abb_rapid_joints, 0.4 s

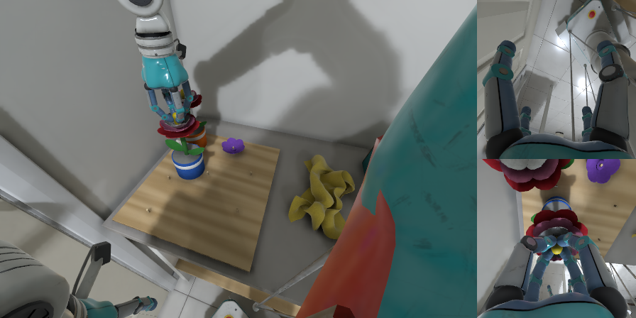R joints 63 48 -75 92 77 -77 -111, 474 -225 200, 0 1 -100, -97 22 0, 9, tips 0 -9 123, 10 0 122, 0 13 123, -12 0 123. L joints 20 11 -62 102 21 -110 164, 248 83 73, -3 18 -98, 8 -98 -18, 126, tips 0 73 123, 73 0 123, 0 -73 123, -73 0 123. Torso joints 612. Base. Head -48 46. Camera 131 -59 426, 47 -51 -72, -74 -67 0
T_ROB_R: MoveAbsJ [63.3,47.9,-74.5,91.5,76.7,-76.6,-110.7], vmax, fine, tool0;
T_ROB_R: g_MoveTo 8.9;
T_ROB_R: Set_thumb [0.0,-9.3,122.6];
T_ROB_R: Set_index [9.9,0.0,122.1];
T_ROB_R: Set_middle [0.0,13.0,122.9];
T_ROB_R: Set_ring [-12.3,0.0,122.9];
T_ROB_L: MoveAbsJ [19.9,11.4,-61.6,101.9,20.9,-110.1,164.1], vmax, fine, tool0;
T_ROB_L: g_MoveTo 126.1;
T_ROB_L: Set_thumb [0.0,72.7,123.1];
T_ROB_L: Set_index [72.8,0.0,123.1];
T_ROB_L: Set_middle [0.0,-72.8,123.1];
T_ROB_L: Set_ring [-72.8,0.0,123.1];
Set_torso [611.7];
Set_base [0.0,0.0,0.0];
Set_head [-47.6,46.2];

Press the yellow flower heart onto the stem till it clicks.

T_ROB_R: MoveAbsJ [63.6,48.1,-74.3,91.7,76.9,-76.9,-110.6], vmax, fine, tool0;
T_ROB_R: g_MoveTo 0.0;
T_ROB_R: Set_thumb [0.0,16.0,103.5];
T_ROB_R: Set_index [-23.0,0.0,94.2];
T_ROB_R: Set_middle [-1.0,-23.5,91.9];
T_ROB_R: Set_ring [22.8,1.0,93.7];
T_ROB_L: MoveAbsJ [19.9,11.4,-61.7,102.0,20.9,-110.1,164.1], vmax, fine, tool0;
Set_base [0.1,0.0,0.0];
